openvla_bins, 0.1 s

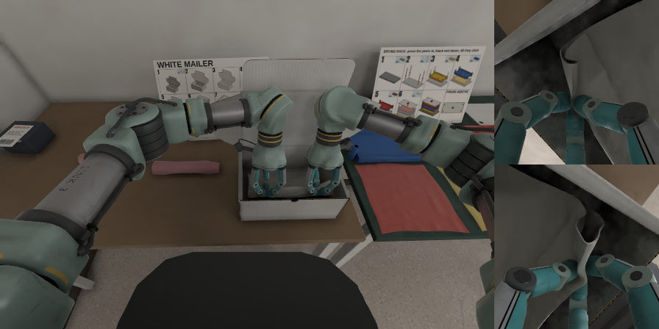R 200 68 620, 0 84 53, 2 53 -84, 5, tips 0 -5 145, 10 8 147, -10 8 147. L 55 70 618, -1 84 54, -3 -54 84, 5, tips 0 5 145, 10 -8 147, -11 -8 147. Base. Head 0 50. Camera 625, 0 -64 -77

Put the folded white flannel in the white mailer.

128 129 130 128 128 128 0 128 128 128 128 128 128 128 128 128 128 129 130 128 128 128 0 128 128 128 128 128 128 128 128 128 128 128 128 128 128
